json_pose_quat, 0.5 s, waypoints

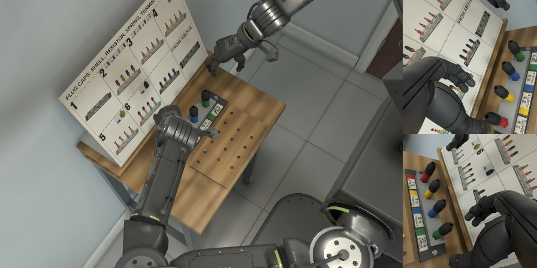R 492 -131 189, -1 3 -100, 73 68 1, 51, tips 12 8 104, 20 71 105, 5 71 105, -9 33 56, -18 33 50. L 503 78 190, 0 0 -100, -78 63 0, 51, tips 12 -8 105, 20 -71 106, 5 -71 106, -8 -34 55, -18 -33 50. Base. Camera 187 399 1189, 24 -32 -92, -83 -56 -2
{"right": {"position": [0.492, -0.131, 0.189], "rotation": [0.010, -0.400, -0.916, -0.011], "gripper": 0.051, "thumb": [0.012, 0.008, 0.104], "index": [0.020, 0.071, 0.105], "middle": [0.005, 0.071, 0.105], "ring": [-0.009, 0.033, 0.056], "little": [-0.018, 0.033, 0.050]}, "left": {"position": [0.503, 0.078, 0.190], "rotation": [0.000, -0.430, 0.903, -0.001], "gripper": 0.051, "thumb": [0.012, -0.008, 0.105], "index": [0.020, -0.071, 0.106], "middle": [0.005, -0.071, 0.106], "ring": [-0.008, -0.034, 0.055], "little": [-0.018, -0.033, 0.050]}, "base": [0.000, 0.000, 0.000]}

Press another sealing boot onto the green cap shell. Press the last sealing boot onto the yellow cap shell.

{"right": {"position": [0.441, -0.179, 0.188], "rotation": [-0.002, -0.260, -0.965, 0.000], "thumb": [0.012, 0.007, 0.104], "little": [-0.018, 0.033, 0.051]}, "left": {"position": [0.442, 0.179, 0.196], "rotation": [-0.003, -0.268, 0.963, -0.003], "ring": [-0.009, -0.034, 0.055], "little": [-0.019, -0.033, 0.049]}, "base": [0.000, 0.000, -0.001]}
